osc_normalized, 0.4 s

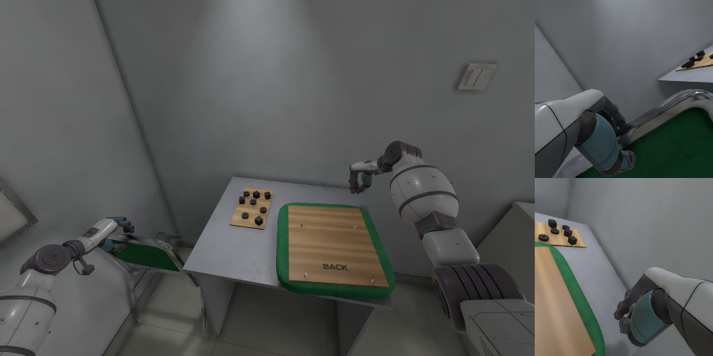R 948 -377 870, 0 0 -100, 89 45 0, 0, tips 18 51 149, 34 62 155, 5 64 155. L 767 544 780, 49 -10 -87, -85 16 -50, 36, tips 22 -29 153, 30 -86 154, 6 -85 154. Base. Head 0 35. Camera 202 0 1462, 81 0 -58, 0 -100 0

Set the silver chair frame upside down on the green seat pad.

[0.000, 0.000, 0.000, 0.000, 0.000, 0.000, 1.00, 0.004, 0.051, -0.023, -0.005, -0.032, -0.018, 0.001, -0.020, -0.013, 0.000, 0.000, 0.000, 0.000, 0.000, 0.000, 0.60, 0.001, -0.028, 0.000, 0.000, 0.032, 0.000, 0.000, 0.040, 0.000, 0.000, 0.000, 0.000, 0.000, 0.000]
